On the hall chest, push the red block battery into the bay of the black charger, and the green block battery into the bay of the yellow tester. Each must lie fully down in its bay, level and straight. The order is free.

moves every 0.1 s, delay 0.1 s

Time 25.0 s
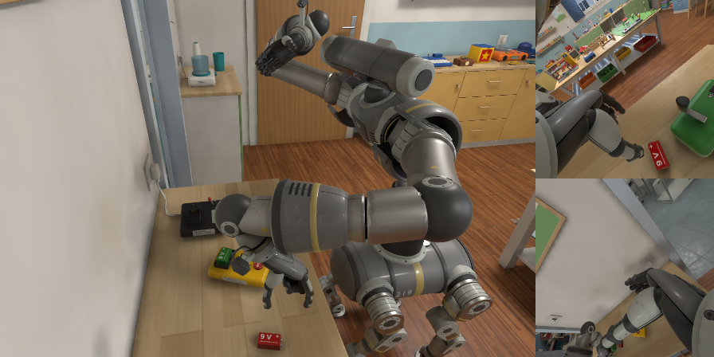C532 R505548464485513402412544519081t513490603i518589604m503590605r489590602l476588586e503574561 L508635347496598481400496498040t512497605i512425605m506464562r491466555l482467550e562578346

L483523495499510497500
L485523496
L490516498
Le496499502
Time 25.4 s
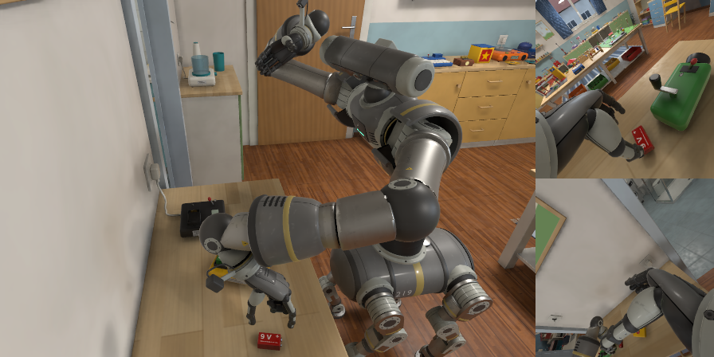C532 R505548464485513402412544519081t513490603i518589604m503590605r489590602l476588586e503574561 L501645345498598481401500510040t512497605i512425605m506464562r491466555l482467550e553581350

hold
hold
hold
L500509500
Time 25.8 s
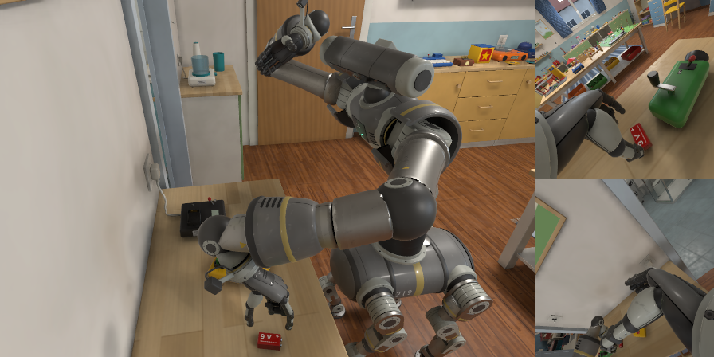C532 R505548464485513402412544519081t513490603i518589604m503590605r489590602l476588586e503574561 L501645345498598481401500510040t512497605i512425605m506464562r491466555l482467550e551581350

L501518500
L500521500
L500520500
L500516500
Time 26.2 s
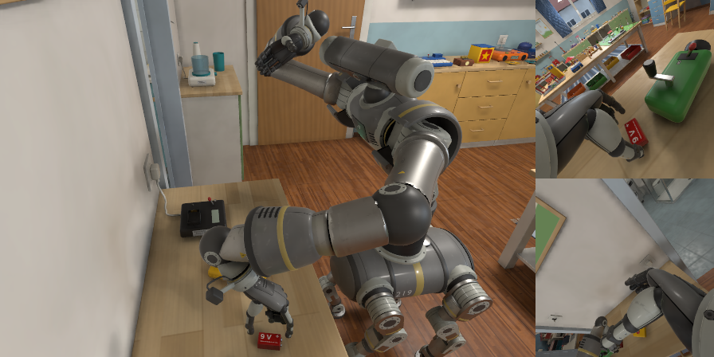C532 R505548464485513402412544519081t513490603i518589604m503590605r489590602l476588586e503574561 L501652345498598481401500510040t512497605i512425605m506464562r491466555l482467550e550583350

L500512500
L500506500
hold
hold
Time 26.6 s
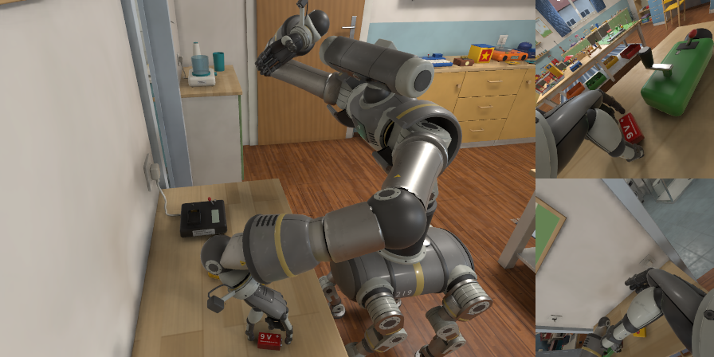C532 R505548464485513402412544519081t513490603i518589604m503590605r489590602l476588586e503574561 L501656345498598481401500510040t512497605i512425605m506464562r491466555l482467550e549586351

Lt500499500i500502500
Lt500496500i500505500
Li500505500
Lt500496500i500505500
Lt500497500i500505500
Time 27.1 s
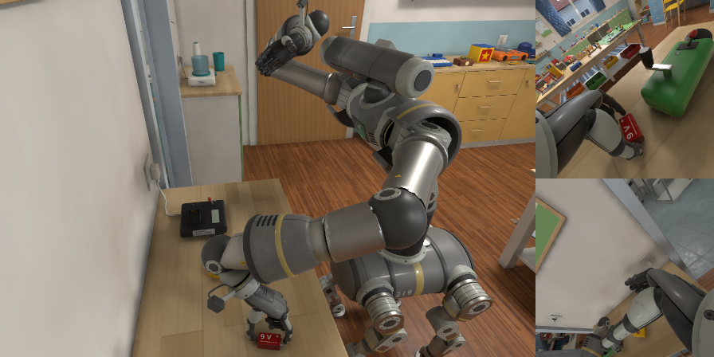C532 R505548464485513402412544519081t513490603i518589604m503590605r489590602l476588586e503574561 L501656345498598481401500510035t512494605i512429605m506464562r491466555l482467550e549586351

Lt500497500i500505500
Lt500497500i500505500
Lt500496500i500505500
Lt500496500i500505500
Lt501497500i501503500
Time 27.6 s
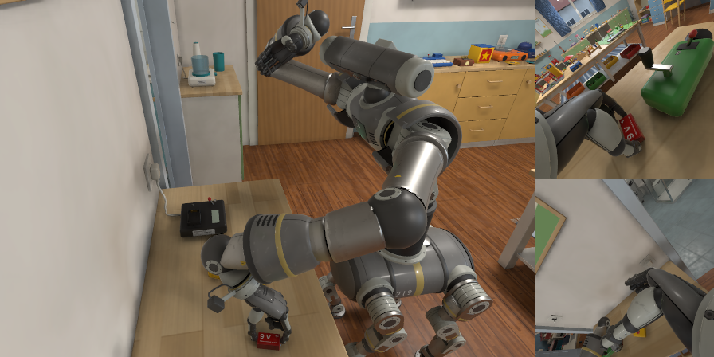C532 R505548464485513402412544519081t513490603i518589604m503590605r489590602l476588586e503574561 L501656345498598481401500510028t512490605i512435605m506464562r491466555l482467550e549586351

Lt501492499i501508499m500500499r500500499l500500498
Lt501486498i502514497m500500497r500500497l501500498
Lt501485498i502515497
Lt501484498i502516497m500500497l501499498
Li501516497m500500497r500500498
Lr500500498l500500498
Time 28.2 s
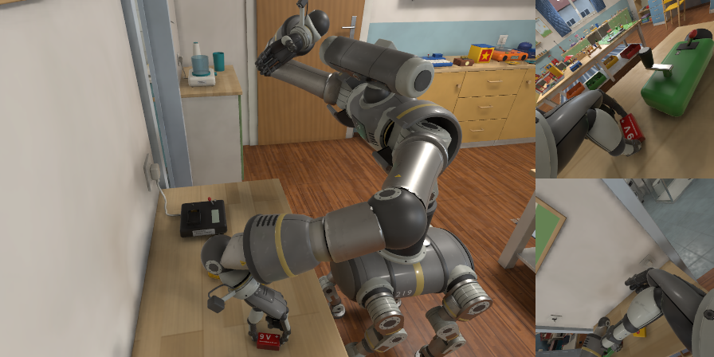C532 R505548464485513402412544519081t513490603i518589604m503590605r489590602l476588586e503574561 L501656345498598481401500510026t513489604i513437605m506464559r491466553l482467548e549586351

Lt501483498m500500497r500500498l500500498
L501498500
L504489500m500500497r500500498l500500498
L507477501e510488496
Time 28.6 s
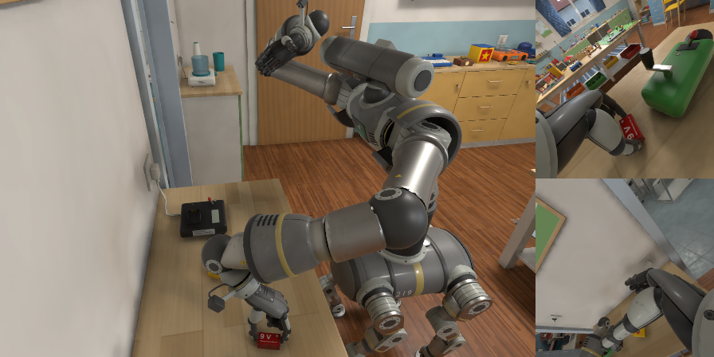C532 R505548464485513402412544519081t513490603i518589604m503590605r489590602l476588586e503574561 L501656345498598481401500510026t513489605i512437605m506464555r492466550l482466545e550586351

L510466502500496500500e513484495
L513460503500491499500m500499499r500499498l500499499e516487494
L512457506500486499500e514484496
L507456511500481500500e506473502
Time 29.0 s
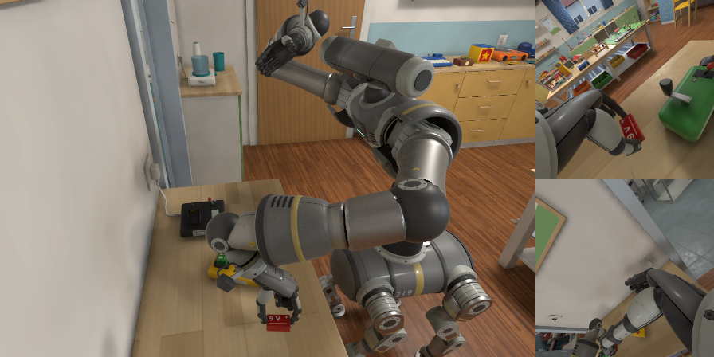C532 R505548464485513402412544519081t513490603i518589604m503590605r489590602l476588586e503574561 L506640346500598481400500501026t513489605i512437605m506463553r492466548l482466544e555580348

L495464523500478500500e492474509
L483477534500478500500e479484514
L474490539500478499500e472493517
L470497540501478500500e468497519
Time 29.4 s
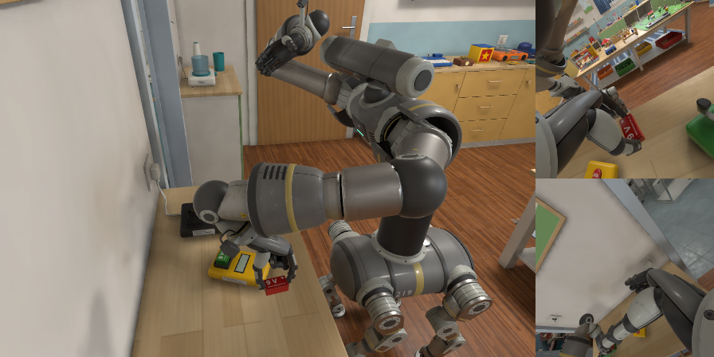C532 R505548464485513402412544519081t513490603i518589604m503590605r489590602l476588586e503574561 L503627358506598481405500469027t513489605i512437605m506463553r492465548l482466544e553571351

L469500540501478500500
L470500540500478500500
L470500540500478500500
L470500540500478500500e476502520
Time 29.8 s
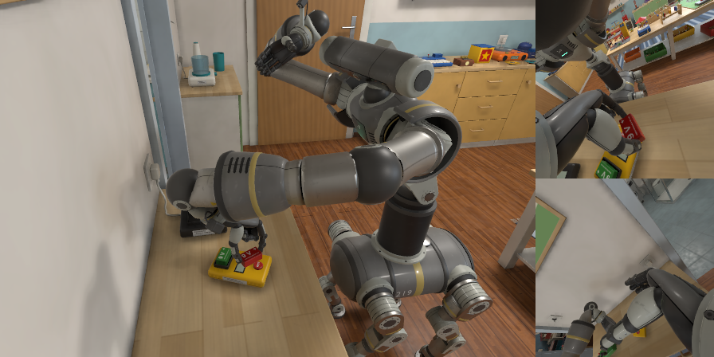C532 R505548464485513402412544519081t513490603i518589604m503590605r489590602l476588586e503574561 L489626376512598484421500439027t513489605i512437605m506463553r492465548l482466544e540571360

L470501541500478500500e477501521
L470500541500479501500
L470500540500479501500t500484498m500499500r500499499l500499499
L470500539500478500500e483511517
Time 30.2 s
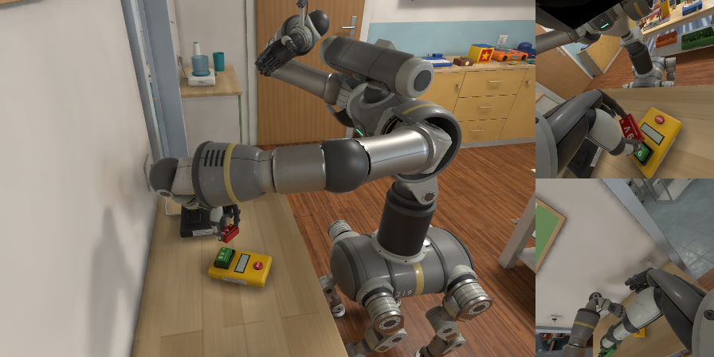C532 R505548464485513402412544519081t513490603i518589604m503590605r489590602l476588586e502574561 L476626394516598489445500417027t513489605i512437605m506463553r492465548l482466544e530572369

L469500540500478500500e484515516
L470501540500478501500e485512517
L470500540500478501500e486512517
L471499540500478501500e486514518
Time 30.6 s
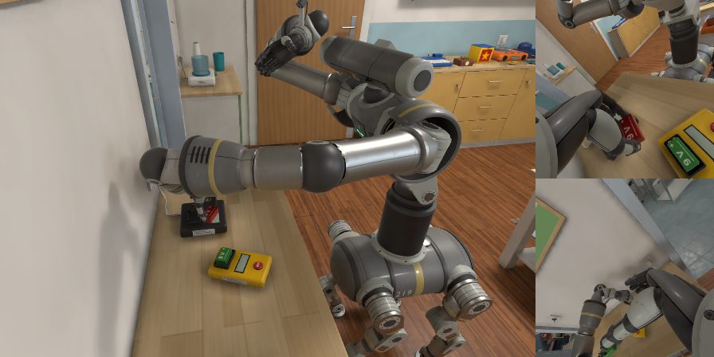C532 R505548464485513402412544519081t513490603i518589604m503590605r489590602l476588586e503574561 L463627412519598495476500403027t512489605i512437605m506462553r492464547l481465543e522577377

L470504539500478500500e487512519
L471507537500479500500e488507520
L478518530500481501500e492509513
L484527521500484501500e496512506
